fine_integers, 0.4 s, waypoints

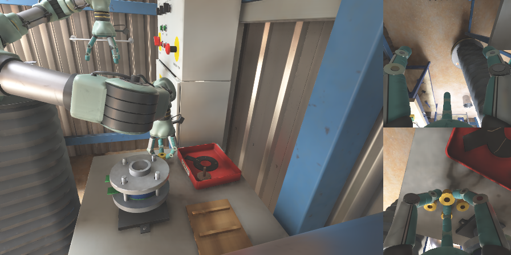R 503 -207 43, 0 0 -100, -29 -96 0, 26, tips 0 -20 146, 17 11 146, -19 11 146. L 439 221 329, 0 0 -100, 21 -98 0, 142, tips 0 82 147, 71 -41 147, -71 -41 147. Base. Camera 235 -782 462, 51 74 -43, 84 -54 5
50256,-20748,4344,31075,-4580,3,2601,0,-2049,14601,1697,1074,14594,-1946,1117,14581,43861,22144,32890,31232,3322,-15,14210,0,8201,14657,7112,-4100,14653,-7112,-4099,14653,0,0,0

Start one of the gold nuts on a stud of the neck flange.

50223,-20750,5114,31072,-4583,0,1137,0,-584,13921,17,-50,13598,-161,125,13587,43865,22144,32887,31228,3322,-15,14210,0,8202,14656,7113,-4100,14652,-7112,-4099,14653,-8,2,3
